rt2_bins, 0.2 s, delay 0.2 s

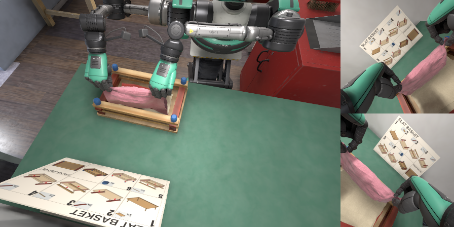R 459 -448 961, -2 1 -100, 100 3 -2, 0, tips 16 39 123, 17 54 124, 7 45 63, -10 43 56, -22 42 51. L 482 -254 978, 1 1 -100, -95 31 -1, 0, tips 15 -40 124, 17 -53 125, 7 -45 63, -11 -43 56, -22 -42 51. Base. Camera 845 -183 1511, -48 -4 -88, -10 100 1

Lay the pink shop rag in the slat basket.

0 126 128 127 128 128 128 255 128 128 128 128 128 128 128 128 128 128 128 128 128 128 128 124 128 124 128 128 128 255 128 128 128 128 128 128 128 128 128 128 128 128 128 128 128 128 128 128
